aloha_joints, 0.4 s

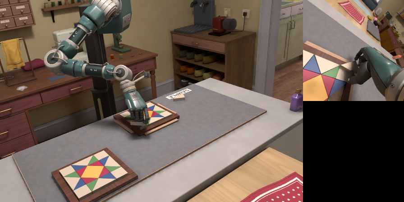R joints -44 38 27 118 15 -60 56, 287 -474 63, 1 0 -100, 67 -74 1, 24, tips 16 19 107, 16 74 108, 6 43 69, -10 41 61, -21 40 55. Torso joints 895. Base. Camera 631 -1502 664, -25 87 -42, 97 23 -9
[-0.775, 0.658, 0.470, 2.067, 0.255, -1.046, 0.984, 0.25, 0.016, 0.019, 0.107, 0.016, 0.074, 0.108, 0.006, 0.043, 0.069, -0.010, 0.041, 0.061, -0.021, 0.040, 0.055, 0.895, 0.000, 0.000, 0.000]

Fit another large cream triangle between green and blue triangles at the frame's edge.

[-0.874, 0.495, 0.350, 2.305, 0.035, -1.105, 1.028, 0.22, 0.016, 0.021, 0.106, 0.017, 0.071, 0.108, 0.006, 0.043, 0.069, -0.010, 0.041, 0.062, -0.020, 0.040, 0.056, 0.895, 0.000, 0.000, 0.000]
